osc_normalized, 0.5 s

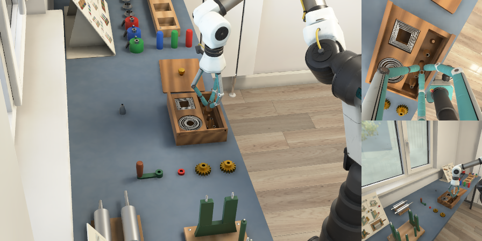R 207 -521 84, 0 0 -100, -87 49 0, 11, tips 0 -12 198, 11 6 199, -11 6 199. Base. Camera 1167 669 1287, -44 -62 -64, -83 56 3

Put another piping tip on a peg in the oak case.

[-0.004, 0.010, -0.191, 0.000, 0.000, 0.000, 1.00, 0.000, 0.000, 0.000, 0.000, 0.000, 0.000, 0.000, 0.000, 0.000, 0.000, 0.000, 0.000]
